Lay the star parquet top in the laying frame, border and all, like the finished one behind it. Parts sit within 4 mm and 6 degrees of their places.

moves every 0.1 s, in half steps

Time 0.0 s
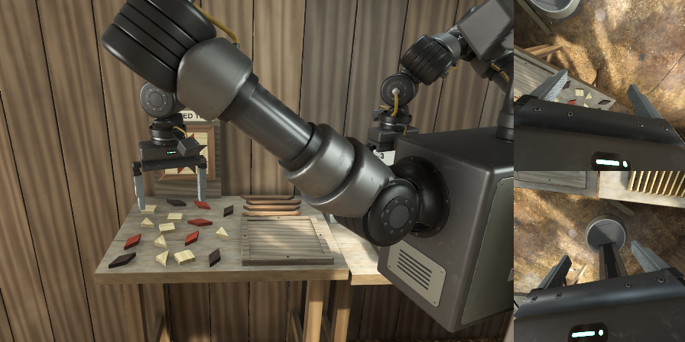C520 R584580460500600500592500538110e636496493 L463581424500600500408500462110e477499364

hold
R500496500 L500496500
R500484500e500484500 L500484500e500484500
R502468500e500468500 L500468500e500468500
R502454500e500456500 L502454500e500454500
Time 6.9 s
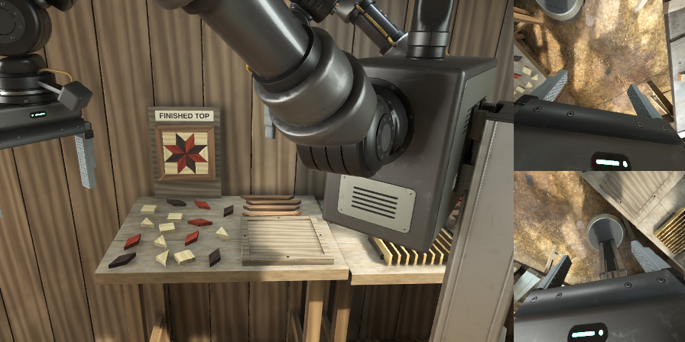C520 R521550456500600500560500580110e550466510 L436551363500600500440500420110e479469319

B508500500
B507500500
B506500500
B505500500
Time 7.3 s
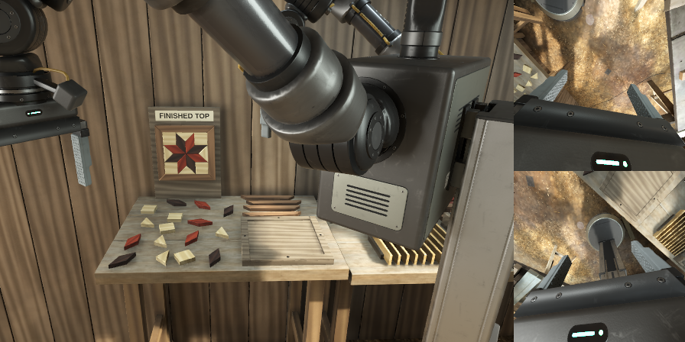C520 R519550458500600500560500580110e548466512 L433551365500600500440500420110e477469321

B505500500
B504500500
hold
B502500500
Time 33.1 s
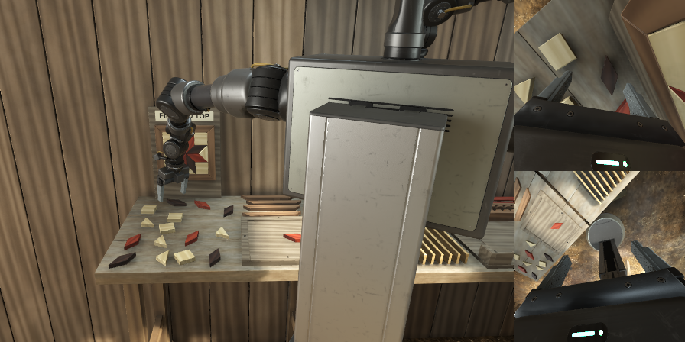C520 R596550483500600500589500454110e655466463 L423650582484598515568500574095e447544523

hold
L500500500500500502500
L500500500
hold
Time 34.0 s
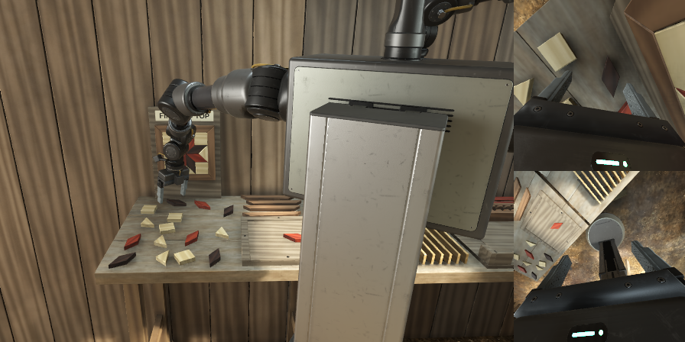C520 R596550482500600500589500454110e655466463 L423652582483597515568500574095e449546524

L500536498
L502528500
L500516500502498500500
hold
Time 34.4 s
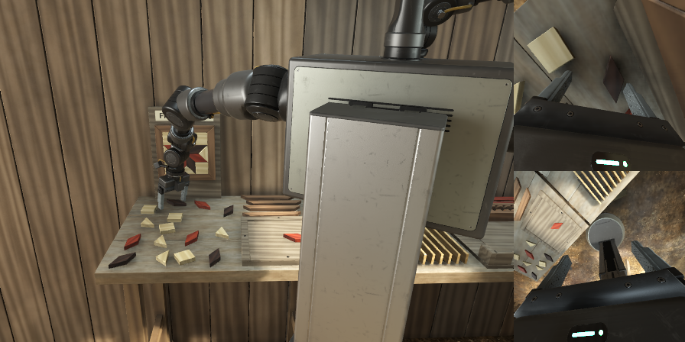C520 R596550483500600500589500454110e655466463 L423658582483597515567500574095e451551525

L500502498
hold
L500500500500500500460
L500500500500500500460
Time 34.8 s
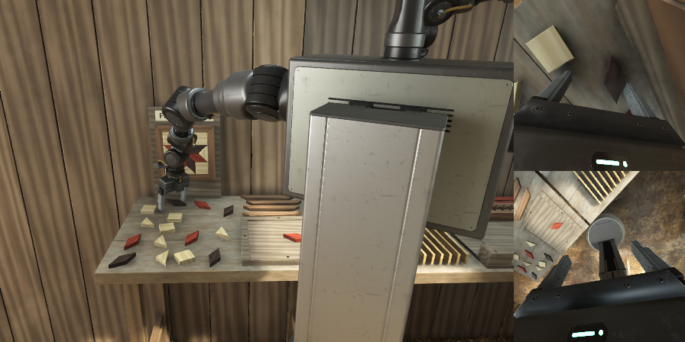C520 R596550483500600500589500454110e655466463 L423658582483597515566500575095e451551525

L500500500500500500460
L500498500500500500460
L500498500500500500460
L500498498500500500460
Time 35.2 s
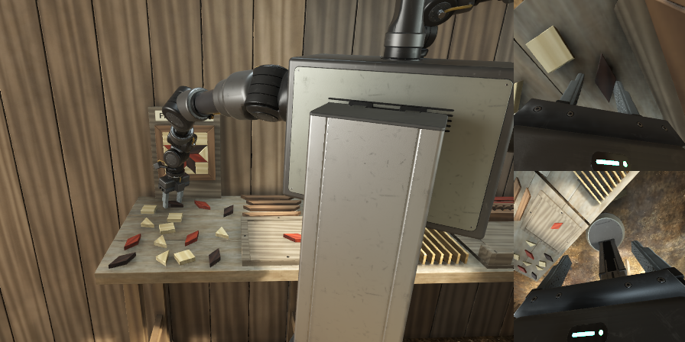C520 R596550483500600500589500454110e655466463 L423658582483597515566500575048e451551525

L500500498500500500460
L500500500500500500465
hold
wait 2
L500486500
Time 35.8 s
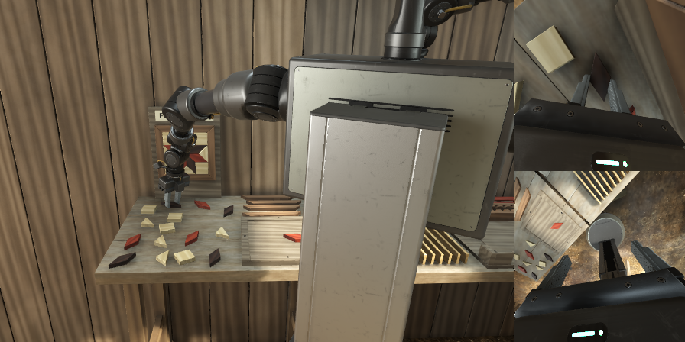C520 R596550483500600500589500454110e655466463 L423658582483597515566500575034e451551525

L502470498
L510450492500502500500
L525440483498506500500
L550444466500510500500
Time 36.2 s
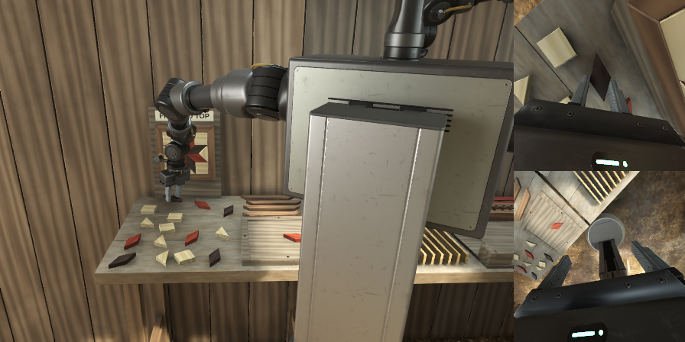C520 R596550483500600500589500454110e655466463 L425650580483597515568500574034e445543521

L574458451500514500500
L593474440500518498500
L601486436498520498500
L603496434498522500500
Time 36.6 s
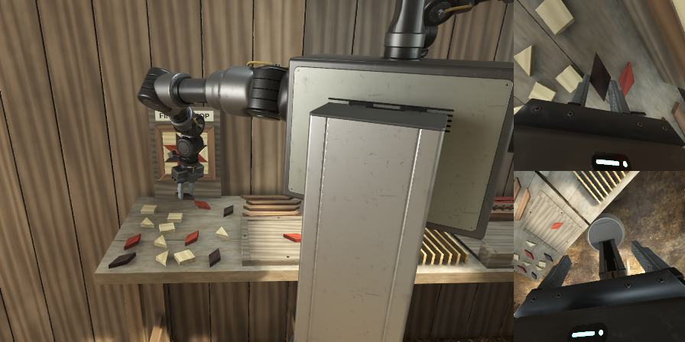C520 R596550482500600500589500454110e655466463 L442644569485597518576500565034e437536512

L605500434498522500500
L605502434500520498500
L603502432500520498500
L603500432500520500500
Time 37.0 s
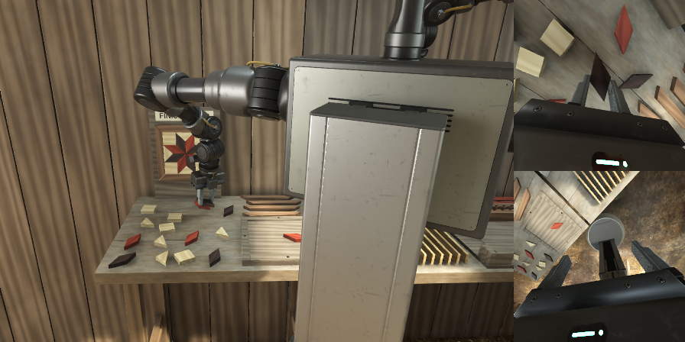C520 R596550483500600500589500454110e655466463 L462644556488597520584500553034e435536511

L603500432498520500500e517506527
L603500434498520500500e526508537
L603500434500522500500
L605500432500522500500
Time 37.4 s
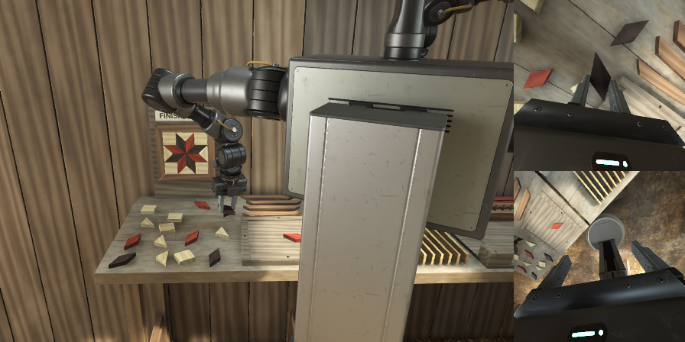C520 R596550483500600500589500454110e655466463 L483644542491597521591500541034e441538517

L601500434498520500500
L601500434498520500500
L601502434500520500500e599536580
L603502434500520500500
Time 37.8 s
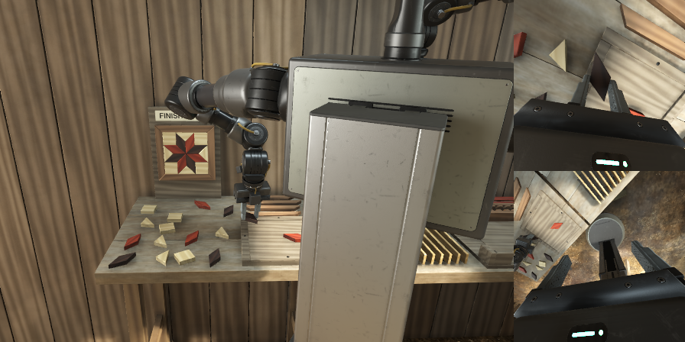C520 R596550483500600500589500454110e655466463 L503644528494597522596500527034e456545530

L605502436500520500500
L603506434498520500500e697534583
L601510436500520500500e731520574
L584510448500516502500e722510546
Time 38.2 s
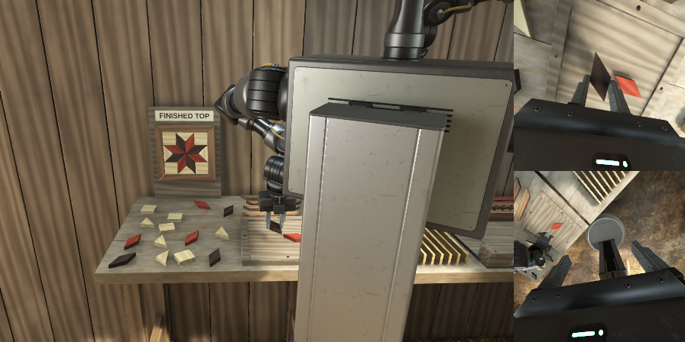C520 R596550483500600500589500454110e655466463 L523645515498597522599499513034e493552546

L570510457500514502500e689506520
L543510470e620506505
L521508483500504500500e560506499
L506506494e516504499
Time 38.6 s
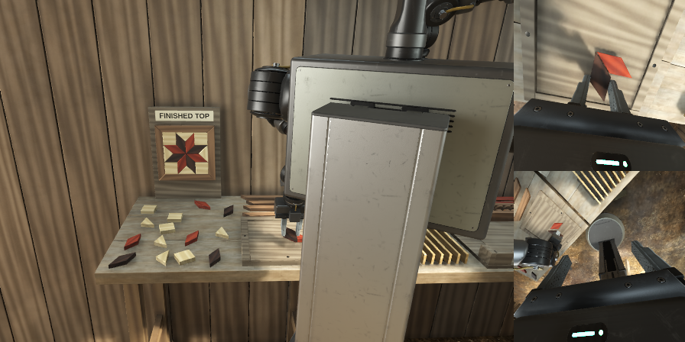C520 R597550482500600500589500454110e655466463 L534647509498597523600500506034e520553547

L502502498e502502502
Le498502502
hold
hold
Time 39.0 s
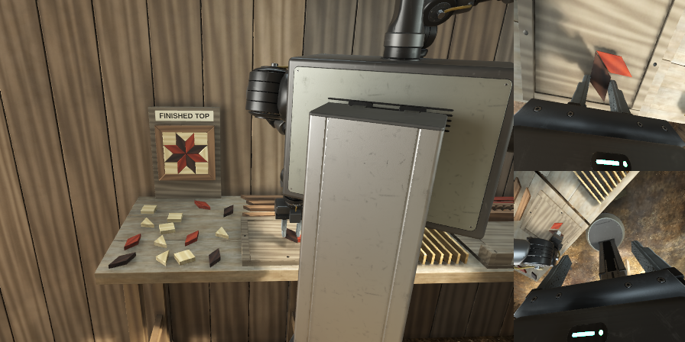C520 R596550483500600500589500454110e655466463 L534647508499597522600500506034e521554547

hold
hold
hold
L500512500
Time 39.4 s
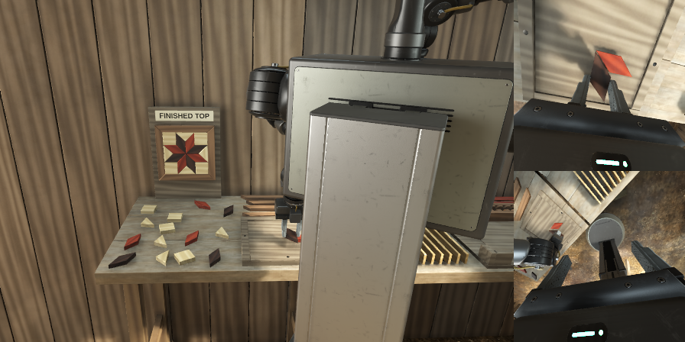C520 R596550483500600500589500454110e655466463 L534647508499597522600500506034e521554547

L500522502
L498530502
L498532502
L500524502500500498500
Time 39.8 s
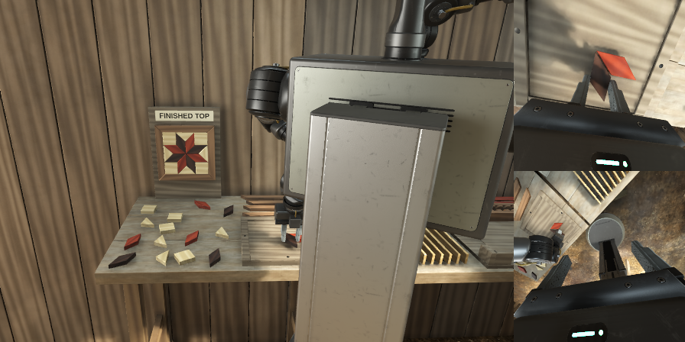C520 R596550483500600500589500454110e655466463 L534653509498597523600500506034e516558546

L502512502
L502504502
L502502502500500500510
L500502500500500500509
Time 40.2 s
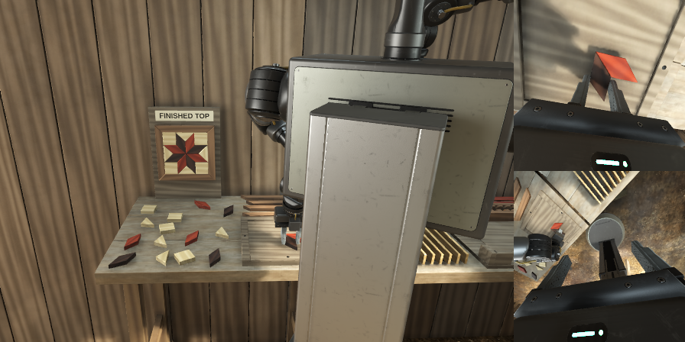C520 R596550483500600500589500454110e655466463 L534654509499597523600500506038e513559546

hold
hold
hold
hold
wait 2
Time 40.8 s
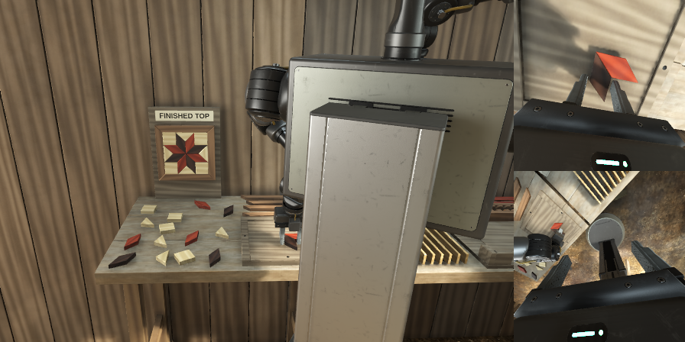C520 R596550483500600500589500454110e655466463 L534655509499597523600500506043e513559546

L500486500
L498474502
L488466505e503466512
L474464511498498500504e470460509
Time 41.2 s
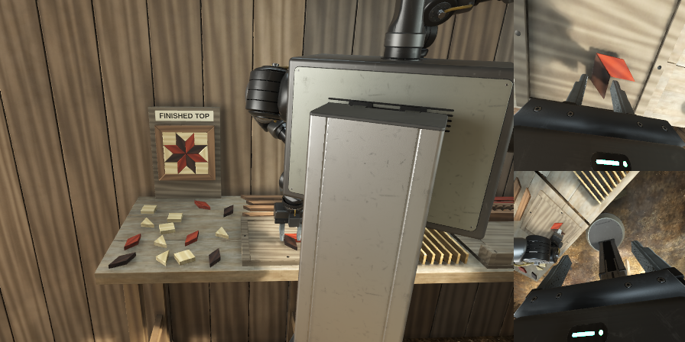C520 R596550483500600500589500454110e655466463 L533650510499597523600499506043e514556547

L443468520496496500500e392458501
L415478524494494500500e313462480
L395488519492494500500
L389494511488494497500e262472408
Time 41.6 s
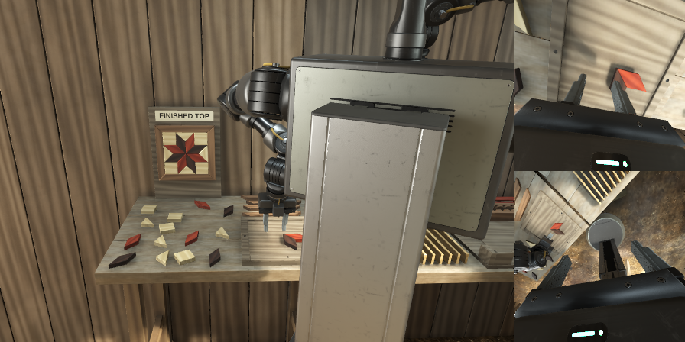C520 R596550483500600500589500454110e655466463 L518645514498598519600500510047e483548544

L392498497486494497500e283476386
L397498485486494497500
L399498470486494497500
L404502458486492497500
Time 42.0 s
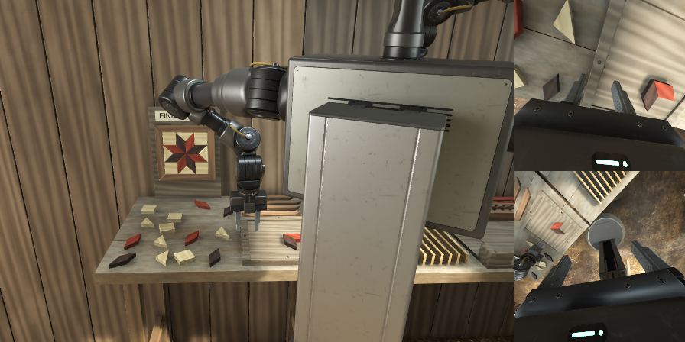C520 R596550483500600500589500454110e655466463 L497645512499600509599500514047e446542522

L408510442486492497500
L415516432488494497500
L427518433492496498500
L445518440496496500500
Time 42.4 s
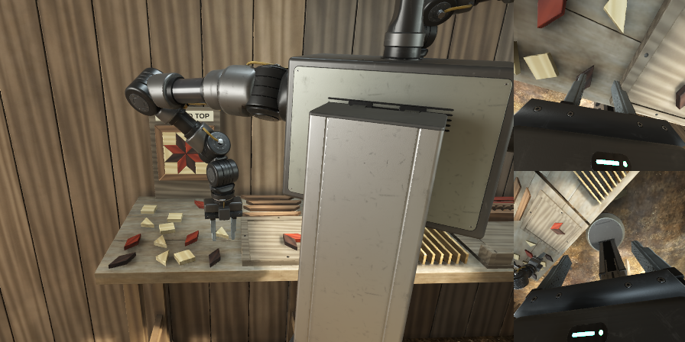C520 R596550483500600500589500454110e655466463 L479648500500600501598499519047e431536504

L466516458
L483512477
L494506492
hold
